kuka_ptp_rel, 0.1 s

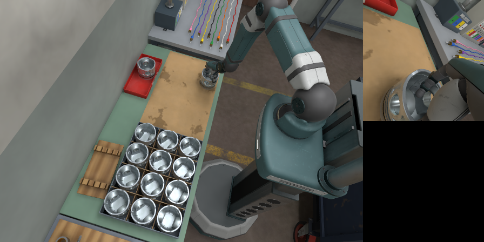R joints 57 71 102 -29 -7, 351 -432 77, -7 -2 -100, 62 -79 -3, 69, tips 16 3 124, 21 63 125, 4 113 124. Torso joints 879. Base. Camera 390 491 1069, 3 -51 -86, -96 -27 12

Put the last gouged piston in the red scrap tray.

GRIP(25.6)
SET_thumb({thumb_x 0.0, thumb_y 2.2, thumb_z 0.1})
SET_index({index_x -1.0, index_y -1.4, index_z 0.1})
SET_middle({middle_x 0.9, middle_y -1.9, middle_z 1.0})
